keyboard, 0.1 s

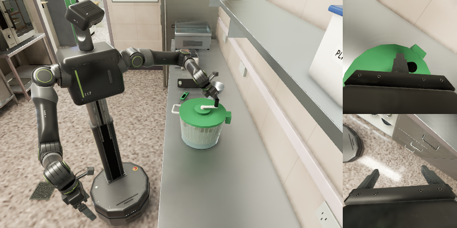R -327 788 430, 31 95 -6, 53 -22 -82, 110. L 280 710 1069, 58 81 12, 39 -15 -91, 0. Camera 1888, 0 61 79, 100 0 0

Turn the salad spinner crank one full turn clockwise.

L> d2 s19 k1 e1
